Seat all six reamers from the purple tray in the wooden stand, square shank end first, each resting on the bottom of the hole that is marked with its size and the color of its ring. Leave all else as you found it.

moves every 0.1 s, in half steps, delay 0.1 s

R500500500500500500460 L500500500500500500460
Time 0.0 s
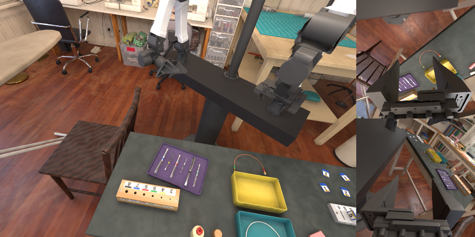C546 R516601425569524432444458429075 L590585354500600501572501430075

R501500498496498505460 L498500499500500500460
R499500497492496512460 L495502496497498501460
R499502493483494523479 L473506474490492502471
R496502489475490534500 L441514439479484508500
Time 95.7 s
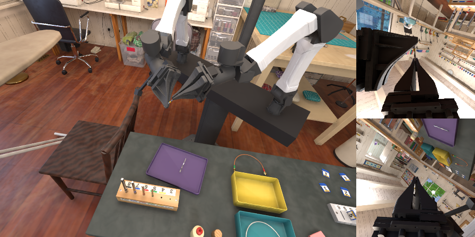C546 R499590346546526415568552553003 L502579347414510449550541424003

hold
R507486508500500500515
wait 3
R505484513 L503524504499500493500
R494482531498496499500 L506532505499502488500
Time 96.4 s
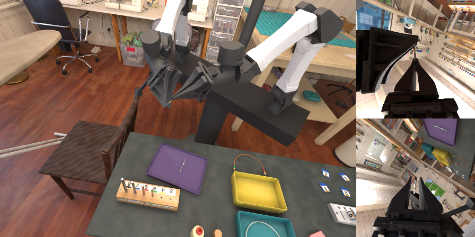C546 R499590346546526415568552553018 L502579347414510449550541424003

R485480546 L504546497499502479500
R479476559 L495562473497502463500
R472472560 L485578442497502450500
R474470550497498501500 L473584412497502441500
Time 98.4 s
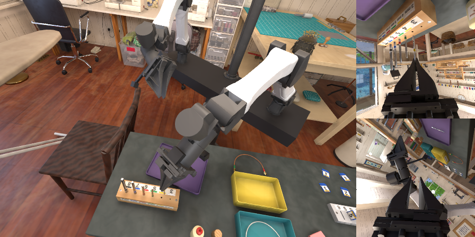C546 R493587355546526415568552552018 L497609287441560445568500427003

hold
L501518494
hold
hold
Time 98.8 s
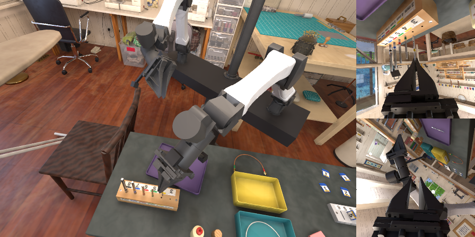C546 R493587355546526415568552552018 L497609287441559445568500427003

hold
L504536497502500496500
L503546499
L502552501
L504558502
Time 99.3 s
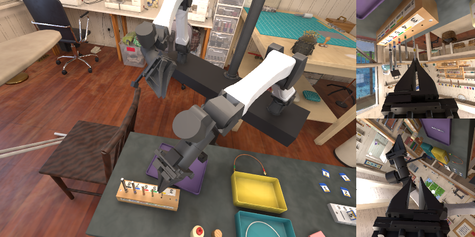C546 R493587355546526415568552552018 L496609287441559445568500427003

L504560502
L504556502
L503550499504500497500
L503548499
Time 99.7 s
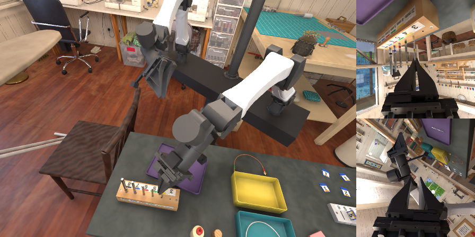C546 R493587355546526415568552552018 L496612287441559445568500427003

L504550502505498498500
L503548504
L505524504504496500500
L502498505503496504500
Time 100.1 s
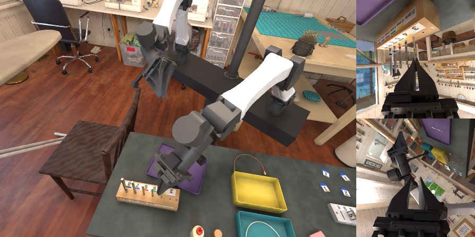C546 R493587355546526415568552552018 L496613287441559445568500427003

L505492504
L505490504501498503500
hold
hold
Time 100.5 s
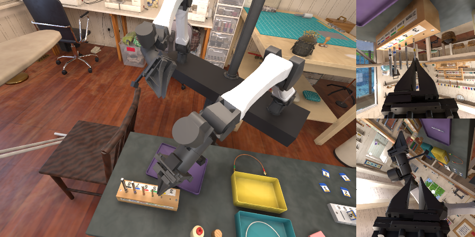C546 R493587355546526415568552552018 L496613287441558444569501427003

hold
hold
L499472502496500509500
L497466501490500513500
L501498503494500508500
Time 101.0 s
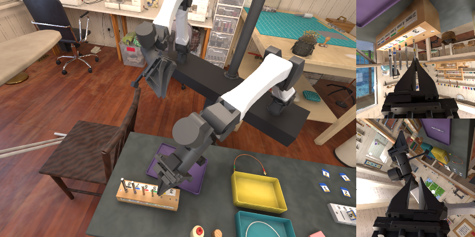C546 R493587355546526415568552552018 L496614287440557444569501427003

L508530506499500502500
L509542504
L509546504
L507548503504500497500
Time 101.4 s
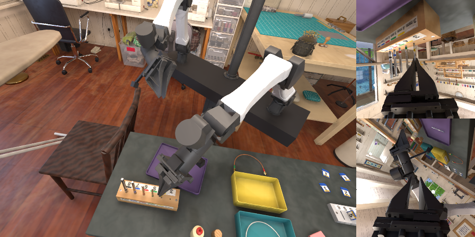C546 R493587355546526415568552552018 L496616287439555443569501427003

L505550503
L505554504505500494500
L506558505
L508560506
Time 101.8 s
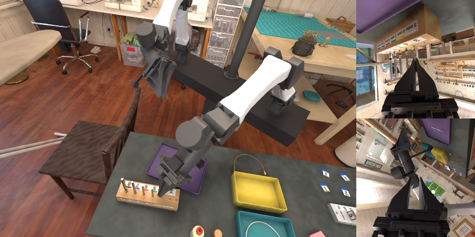C546 R493587355546526415568552552018 L496618287439555443569501427003

L510554507505500494500
hold
hold
L510544507505500494511
hold
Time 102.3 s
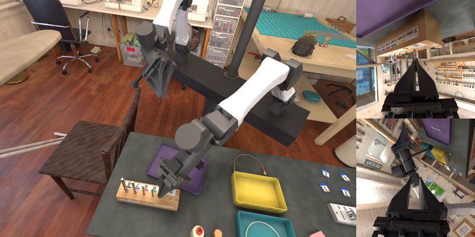C546 R493587355546526415568552552018 L496619287439555443569501427003

hold
hold
R505490509500498500510 L513538510
R507494508503500495500 L531510532512492494500
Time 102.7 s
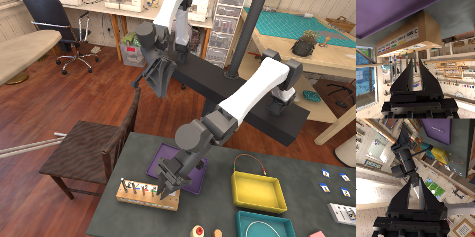C546 R493587355546526415568552552020 L497620287439556443569501427014

R512498503509500486500 L552486558519484493500
R519506498516502475500 L570482577527478486500
R525512490524504463500 L578482588534472481500
R526510483529508452500 L567508587536470475500
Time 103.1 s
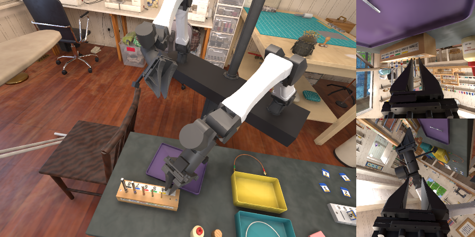C546 R495588355546527416572545554028 L504621295446564445574504432014

R526510477532510447500 L562540585541468471503
R530514479536510444500 L564560584544464463500
R531514481536510442500 L567554583543462461500
R531510481536510442500 L558536578538460463500
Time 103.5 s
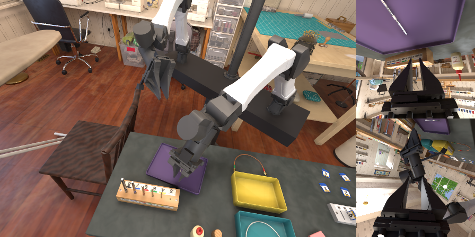C546 R496587352547526416582523553028 L511625305462579452582505443017

R531506481536510442500 L552528578533460463500
R532504480536510442500 L547526573528462465500
R534502481536510444500 L538522565522468468500
R534502481536510444500 L521518545515478478500
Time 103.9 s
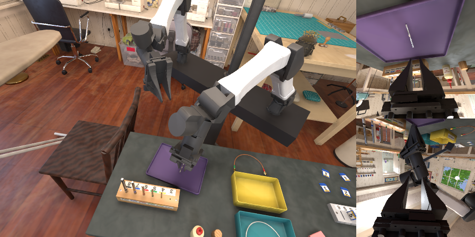C546 R498585348549525416587497549028 L514625314478588457590502457017

R533502482537510445500 L505512527506488487500
R533500482538510443500 L497508512
R531500481538510443500
R533498482538510443500
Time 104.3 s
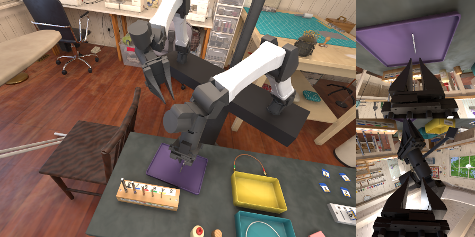C546 R501583345549525417586472543028 L514625317483589459592499461017

R535498483538510443500
R535498483537510445500 L501516503502498496500
R533496482537508446500
R531496481532508451500
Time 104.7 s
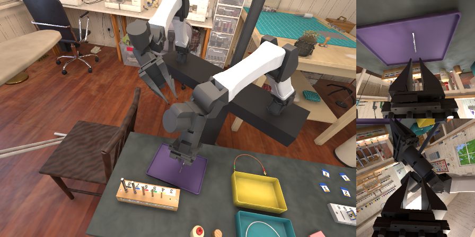C546 R504580342550524417579448533028 L514625317483589459592499461017

R526496482529506458500
R520500485521502470500
R518504486513500482500
R513510491
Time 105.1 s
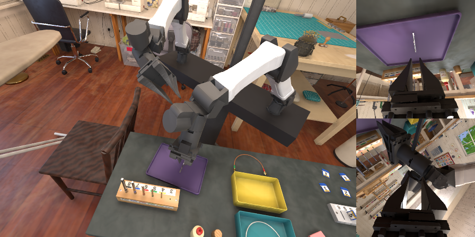C546 R505577340551523417571435526028 L514625317483589459592499461017

hold
hold
hold
L497532492501500498500
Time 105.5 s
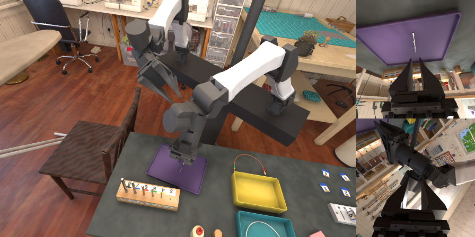C546 R506577340551523417571434525028 L514625317483589459592499461017

L496548485502500501500
L499564484503502499500
L502574487504502497500
L505574489
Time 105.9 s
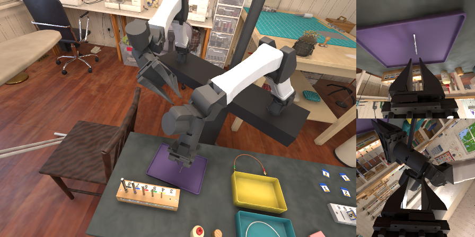C546 R506577340551523417571434525028 L514628316483589459592500461017

L511570492
L512562494504500495500
L511548496504500495500
L503526495501500498500
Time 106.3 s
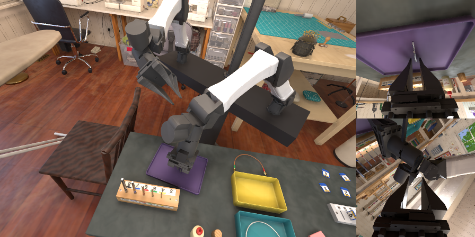C546 R506577340551523417571434525028 L514633315483590459592499461017

L498510495500500500500
L496506494
L496506494499500502500
hold
hold
L498508495499500502483
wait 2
L499508497
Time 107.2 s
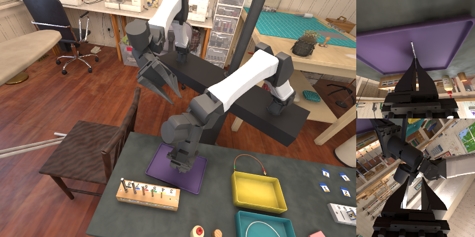C546 R506577340551523417571434525028 L514633314483589458592500461002

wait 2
L501470507499500502500
L503432512498500504500
L506398507495502511500
L508366493492502521500
L502338472484502534500
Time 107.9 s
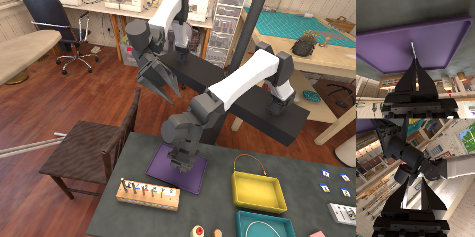C546 R506577339551523417571434525028 L514629315482589458592500461002

L496324456477504544500
L499324442470500550500
L502326439466496553500
L496332456464492552500
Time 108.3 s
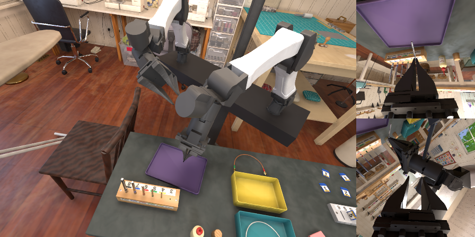C546 R506577339551523417571434525028 L515606311467580450591513461002

L484336482463490554500
L465342517465490554500
L454352545469488556500
L446372576474492554500
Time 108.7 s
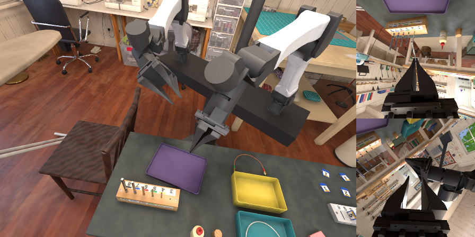C546 R506577339551523417571434525028 L515585308454563438588527461002

L445394593481498549500
L460424585489500537500
L477448562493500523500
L491468533496500514500
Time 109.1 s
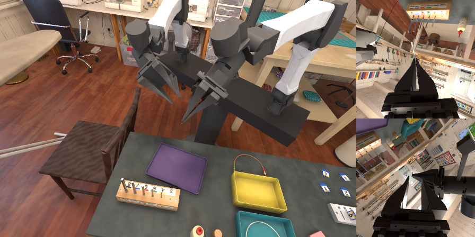C546 R506577339551523417571434525028 L508573322442548435581540457002

L501480516497498505500
L506486505498498504500
hold
hold
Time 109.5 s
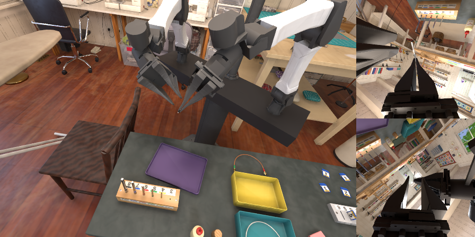C546 R506577339551523417571434525028 L506572325440547435580541456002

R513528482509498500500
R517538468513500502500
R521540457
R524540454509500504500
R524536463507500503500
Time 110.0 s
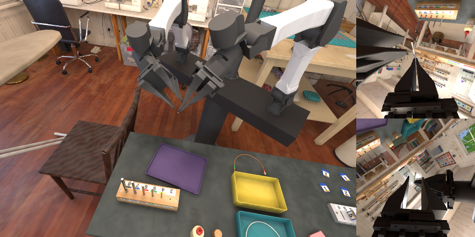C546 R508578335552525418571434525028 L506572325440547435580541456002

R518528471504500502472
R511522481
hold
hold
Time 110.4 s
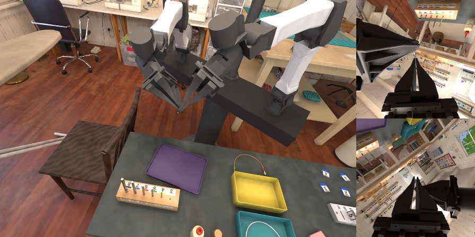C546 R510580332552525418571434525002 L506572325440547435580541456002

hold
hold
L500500500500500500500
hold
hold
hold
L500500500500500500522
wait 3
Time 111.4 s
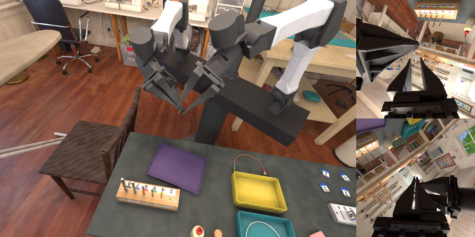C546 R510580332552525418571435525002 L507572325441547435580541456024

R502514492498500504500 L501500503502502501500
R502502490488500512500 L502506510510510498500
R502486486477498520500 L503514517518518495500
R500468482464498529500 L502526528528530489500
R500458482456496537500 L505532531536536486500
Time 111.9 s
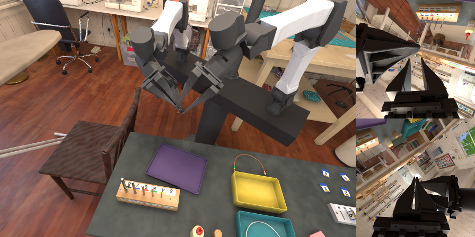C546 R509579331551523417574439529002 L507573327438550440578542454024

R499456484450494540500 L506530529543540485500
R495466487448490544500 L511534528548542483500
R484496488451486543500 L518542526551542476500
R477522489454482540500 L524540520550540473500
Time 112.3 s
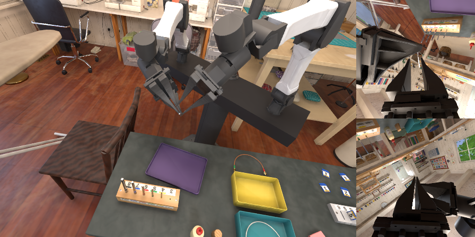C546 R509581329551518416581457539002 L507574327432561459573547450024

R477526492458480538500 L520532514549536472500
R483522490460480532500 L515524505540532477500
R482516487468486525500 L505514494528524482500
R484516488477490516500 L498510486516514490500
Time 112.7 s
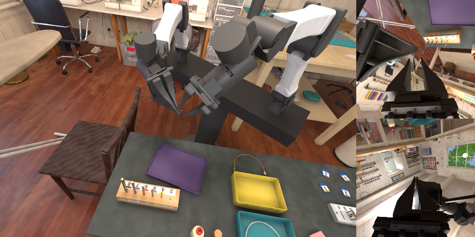C546 R506580328555511417583478552002 L507575325433571479570550448024

R489520490489494508500 L493506486507508494500
R492518494 L491506487501502498500
R494516495497498501500
hold
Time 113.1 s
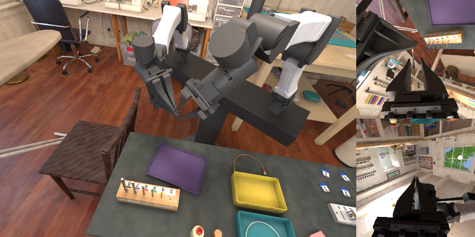C546 R506581327556509418582482554002 L506574323433572481569550448024

hold
L492510498499502497500
L488510503498502495476
L487510505
hold
L496516500
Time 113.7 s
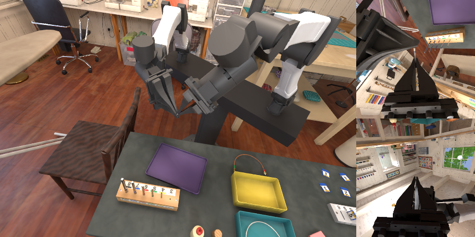C546 R506581327556509417582483554002 L504573324433572481568550447002

hold
hold
R494514495499500502515
hold
hold
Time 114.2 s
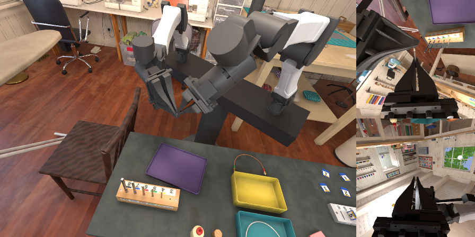C546 R506581327556509417582483554017 L504573324433572481569549447002

hold
R492498507496498503500 L494516490495500497500
R487474527489496504500 L488516474485502499500
R481460544487494505500 L481526447473502501500
R471458557489496504500 L478546412457504502500
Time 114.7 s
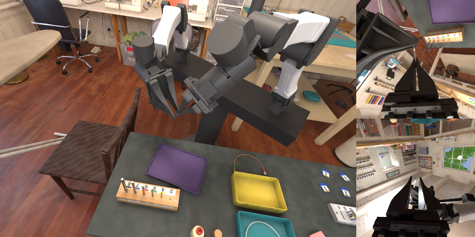C546 R505582328556509418582483554017 L504573323434572479569548446002

R465446554 L477570385447502499500
R469440543487500505500 L480596371439502493500
R480446528 L489610360437500488500
R490460517 L496612359434500484500
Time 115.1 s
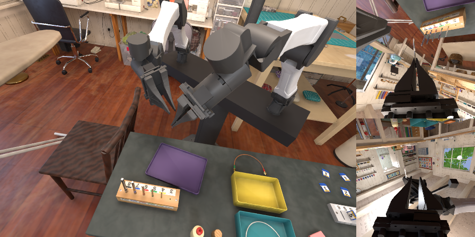C546 R500581335556509417582483554017 L502580311433566467568536436002

R498472510494498504500 L506612366437500483500
L515614376441498481500
L521614395450498479500
L523612418466498479500
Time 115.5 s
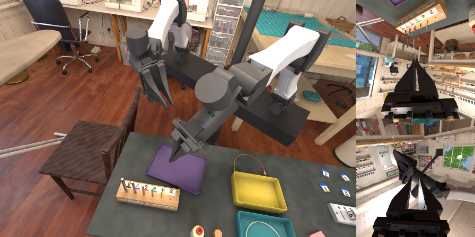C546 R500580336556508417583484554017 L503596296438561451570513429002

L515596436477498483500
L499570446487498490500
L489550457
L487538467497498496500
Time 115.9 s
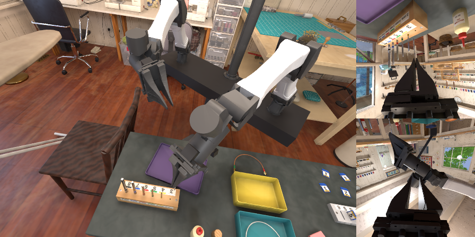C546 R500580336556508417583484554017 L506609288444562445571501429002

L488520474499498497500
hold
hold
hold
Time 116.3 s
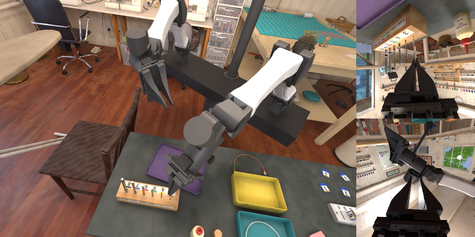C546 R500580336556508417583484554017 L503611286444561444571500429002

L508522493
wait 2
L505504494497500501500
L502494496496500505500
L505520498499500502500
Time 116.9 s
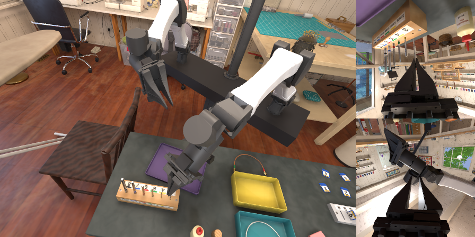C546 R500580336556508417583484554017 L503611286444561444571500429002

L508552502502500496500
L508554502
L505548498502500496500
L505546498
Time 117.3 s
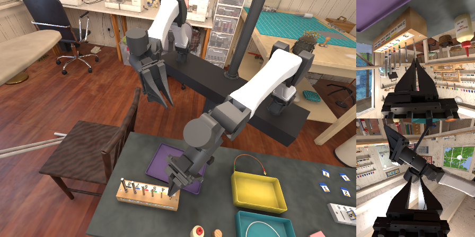C546 R500580336556508417583484554017 L503614286444561444570500429002

L506550501504498495500
L508552502506498496500
L507550503
L509528504504496500500
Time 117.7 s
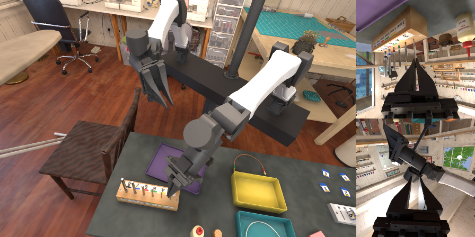C546 R500580336556508417583484554017 L503614286443560444571500429002

L507502503504496502500
L509496504
hold
L509494504502498501500
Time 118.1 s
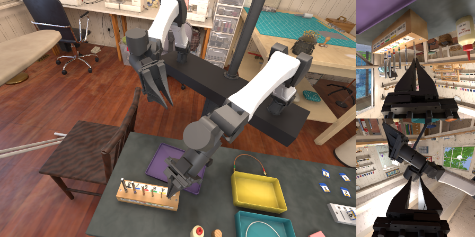C546 R500580336556508417583484554017 L503615286443560444571501430002

hold
hold
hold
L498480499493504506500
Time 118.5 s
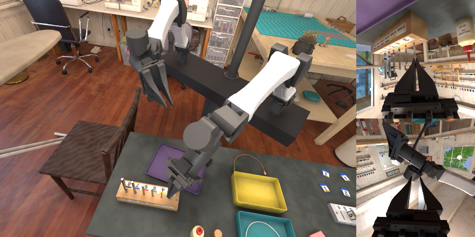C546 R500580336556508417583484554017 L503615286443560443571501430002

L493476497487508509500
L496508498490508506500
L502540501496506500500
L504546502498502499500
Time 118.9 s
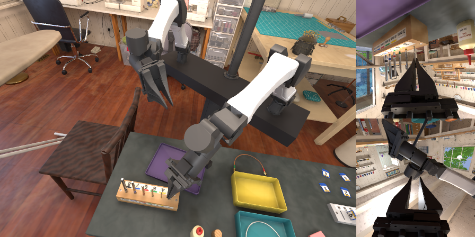C546 R500580336556508417583484554017 L503618286441558443570500428002

L505550503501502498500
L507552503502502496500
L507554503
L509554504503502493500
